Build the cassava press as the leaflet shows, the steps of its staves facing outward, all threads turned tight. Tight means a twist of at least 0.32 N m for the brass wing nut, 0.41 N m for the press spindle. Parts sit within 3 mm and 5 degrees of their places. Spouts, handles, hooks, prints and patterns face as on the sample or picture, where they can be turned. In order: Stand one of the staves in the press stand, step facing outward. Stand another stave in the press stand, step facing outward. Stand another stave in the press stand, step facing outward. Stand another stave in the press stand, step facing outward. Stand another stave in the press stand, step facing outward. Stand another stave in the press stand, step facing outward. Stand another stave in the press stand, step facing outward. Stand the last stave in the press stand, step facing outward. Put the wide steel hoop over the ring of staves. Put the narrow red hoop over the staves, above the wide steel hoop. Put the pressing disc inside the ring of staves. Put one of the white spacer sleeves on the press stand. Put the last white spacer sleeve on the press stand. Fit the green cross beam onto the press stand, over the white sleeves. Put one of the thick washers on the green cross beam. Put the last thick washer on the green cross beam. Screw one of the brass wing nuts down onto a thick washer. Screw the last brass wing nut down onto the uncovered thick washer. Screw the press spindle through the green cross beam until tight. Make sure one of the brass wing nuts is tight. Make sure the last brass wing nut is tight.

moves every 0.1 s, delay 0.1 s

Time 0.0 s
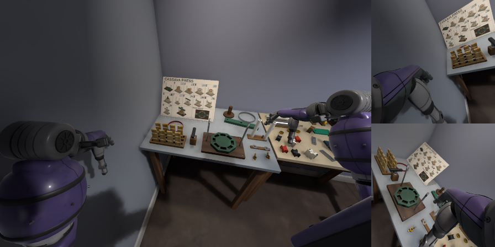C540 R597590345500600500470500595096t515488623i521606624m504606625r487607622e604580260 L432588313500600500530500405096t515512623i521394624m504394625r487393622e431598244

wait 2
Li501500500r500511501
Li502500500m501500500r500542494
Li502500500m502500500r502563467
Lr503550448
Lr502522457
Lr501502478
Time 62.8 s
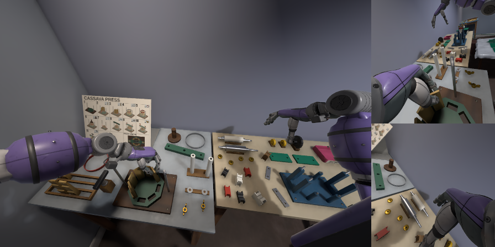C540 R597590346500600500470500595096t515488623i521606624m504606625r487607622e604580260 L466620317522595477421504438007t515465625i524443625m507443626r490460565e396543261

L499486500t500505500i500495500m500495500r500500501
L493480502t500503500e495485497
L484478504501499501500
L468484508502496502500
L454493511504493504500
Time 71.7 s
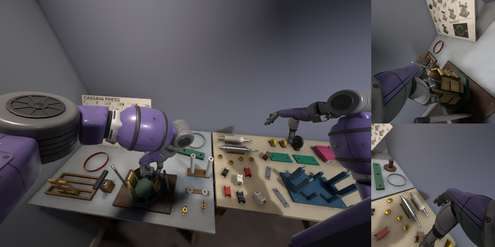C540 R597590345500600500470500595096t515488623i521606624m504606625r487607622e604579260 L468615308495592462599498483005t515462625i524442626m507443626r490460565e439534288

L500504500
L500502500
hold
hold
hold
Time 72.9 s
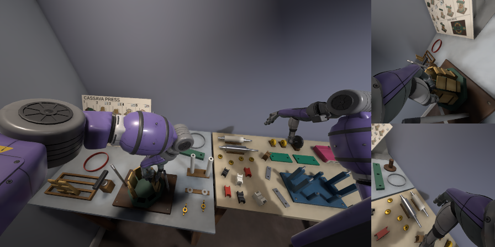C540 R597590345500600500470500595096t515488623i521606624m504606625r487607622e604579260 L468619308495592462599498483005t515462625i524442626m507443626r490460565e440537288

Lt500501500i500498500m500498500
Lt500502500i500497500m500498500
L500494500t500503500i500497500m500497500
L499486499t500507500i500495500m500495500
L494480497500501500500t500506499m500496499r500500501
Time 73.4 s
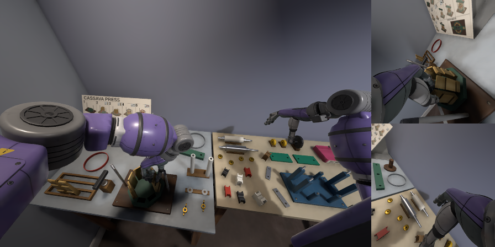C540 R597590345500600500470500595096t515488623i521606624m504606625r487607622e604579260 L468618307495592462598498483010t515465625i524439626m507440626r490460565e439537288

L486478494500502500500t500503499i500499500
L472485487500507500500i500501500
L459493481500512500500
L449498476500520500500m499500500e454481481
L444500474500526501500e452478475
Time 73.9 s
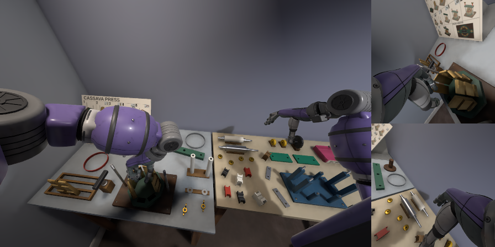C540 R597590345500600500470500595096t515488623i521606624m504606625r487607622e604579260 L456610302492593463596498473018t515470624i524437626m507437625r490460566e426529284

L441501474500529501500e449479468
L441501477499529500500e448484460
L440502484499529500500e441497446
L438501490500529500500e436510428
L438502497501529500500e441520413
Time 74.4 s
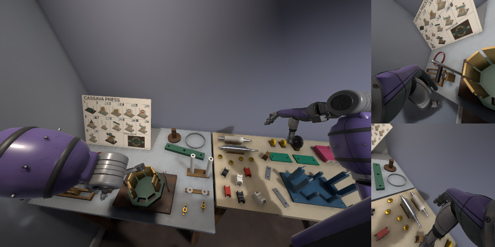C540 R597590346500600500470500595096t515488623i521606624m504606625r487607622e604580260 L424611291474593472570498428018t515470624i524437626m506437625r490460566e397521264

L439501505501529500500e455522408
L437500514501529501500e471520414
L437502519502529501500e485519428
L436502523502529501500e493512446
L438502524501528500500e498506470
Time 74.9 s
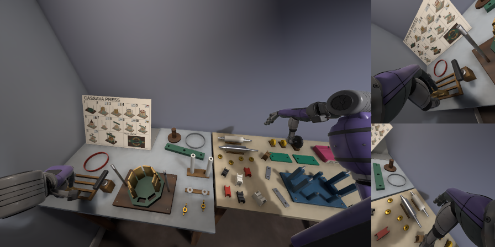C540 R597590345500600500470500595096t515488623i521606624m504606625r487607622e604580260 L392611295464593490523498403018t515470624i524437626m506437625r490460566e377531220

L444504524501522500500e500504492
L455508521502514500500
L471510515502507500500
L484511509
L494507503
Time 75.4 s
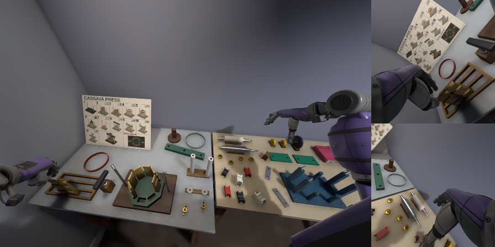C540 R597590345500600500470500595096t515488623i521606624m504606625r487607622e604580260 L366615306462593504488500401018t515470624i524437626m506437625r490460566e376533215

hold
L500499501500500500500
hold
L500500500
hold
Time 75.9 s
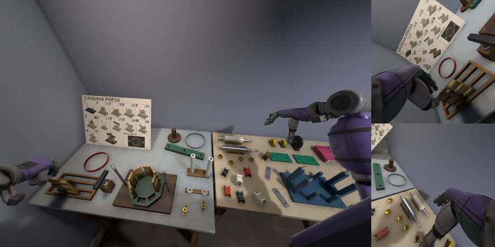C540 R597590345500600500470500595096t515488623i521606624m504606625r487607622e604580260 L365617307462593504488500401018t515470624i524437626m506437625r490460566e376534217

hold
hold
L500504500
L499509500
L499514500
L500516500t500497500i500503500m500503500
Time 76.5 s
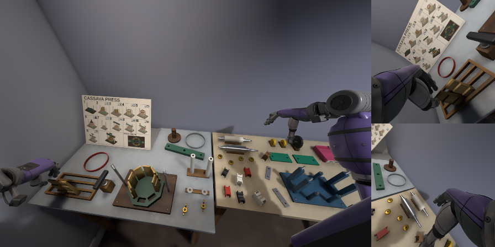C540 R597590345500600500470500595096t515488623i521606624m504606625r487607622e604580260 L364620307463593504488500401018t515470624i524437626m506437625r490460566e377535218

L500513501t500495500i500506500m500505500
L500509500i500506500
L500504500t500495500i500506500m500505500
Lt500496500i500506500m500505500
Lt500495500i500506500m500505500
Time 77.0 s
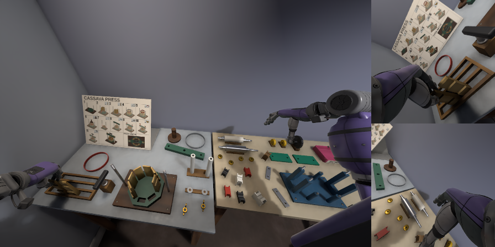C540 R597590345500600500470500595096t515488623i521606624m504606625r487607622e604580260 L364624307463593504488500401006t515464625i524444626m506443625r490460566e377537220

Lt500498499i499502499m500500499
L500501499t501498499
Lr500500499
L500499500i500501499
L500493500
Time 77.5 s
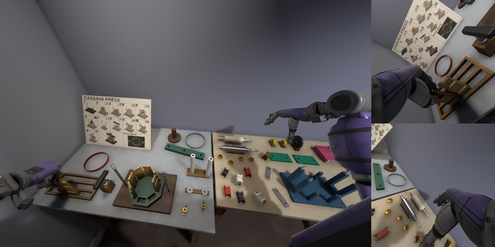C540 R597590345500600500470500595096t515488623i521606624m504606625r487607622e604580260 L365625307463593504488500401006t515464625i523445626m506443625r490460565e377537220

L500485500
L500471500500499500500
L500458500500498500500
L500445501500496500500e499483483
L502441501500494500500e499484485
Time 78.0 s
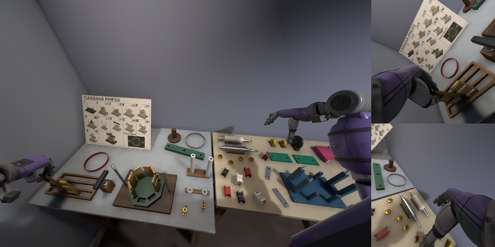C540 R597590346500600500470500595096t515488623i521606624m504606625r487607622e604580261 L364607307462593503491500400006t515464625i524445625m506443625r490460565e376531213

L510446500500492500500
L521458498499491499500
L538464498500490500500
L552475497500489500500
L560484497500489500500
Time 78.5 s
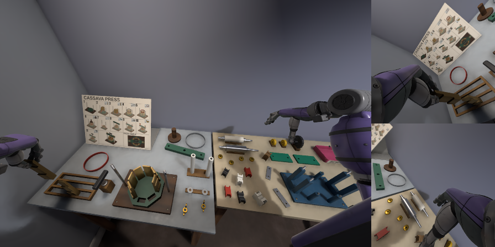C540 R597589345500600500470500595096t515488623i521606624m504606625r487607622e605579260 L380584305463593497508500400006t515464625i524445625m506443625r490460565e376526212

L563490497500489500500e504485535
L563495496499489500500
L564497496499488500500
L564501495499488500500e518489561
L564499495500489500500e526487564
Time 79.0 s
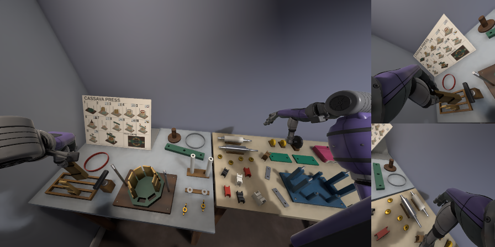C540 R597590346500600500470500595096t515488623i521606624m504606625r487607622e604580260 L410582303464593490527500404006t515464625i524445625m506443625r490460565e379521230

L564500495500489500500e536490567
L564501496500488500500e543493566
L564504496499488499500e557484563
L563508496499489499500e568475556
L558514496500489500500e571475546
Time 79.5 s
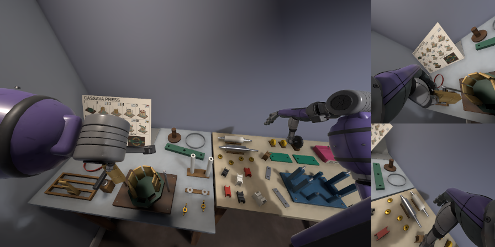C540 R597590345500600500470500595096t515488623i521606624m504606625r487607622e604580260 L448583300467593482548500412006t515464625i524445625m506443625r490460565e407511271

L550522496500490500500e564490536
L532532498500491500500e543512525
L517543499500493499500e526531519
L506548500500495499500e511541513
L501545500500497499500e506538508
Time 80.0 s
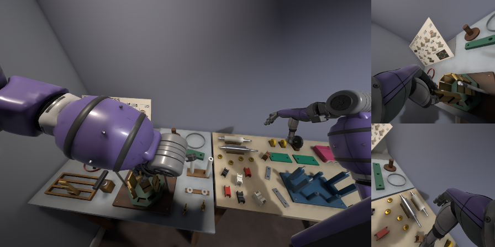C540 R597590345500600500470500595096t515488623i521606624m504606625r487607622e604579260 L464600299470592477560500420006t515464625i524445625m506443625r490460565e428515283

L500533500
L500521500
L500510500
hold
hold
